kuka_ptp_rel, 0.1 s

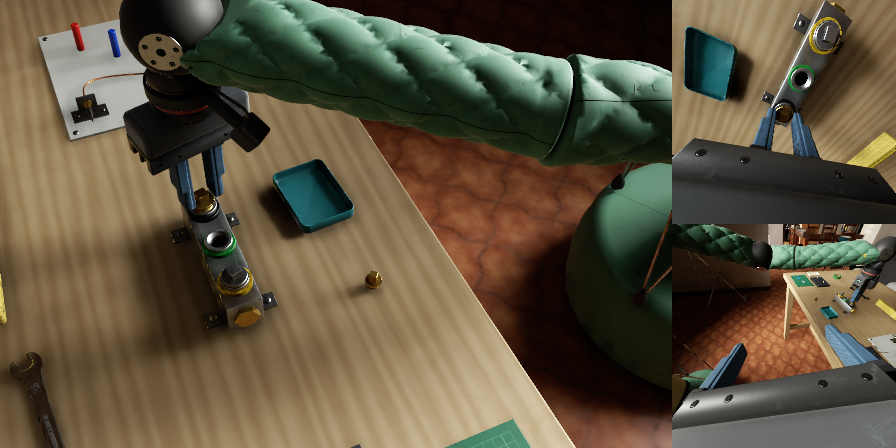R joints 25 35 -6 126 -82 81 -47, 627 -168 260, 10 92 -38, 97 0 26, 110. L joints 69 19 -49 51 -128 100 133, 1048 242 73, 0 0 -100, 92 38 0, 23. Torso joints 655. Camera 1067 824 693, -18 -62 -76, -97 25 2

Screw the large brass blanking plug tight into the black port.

L: GRIP(0.0)
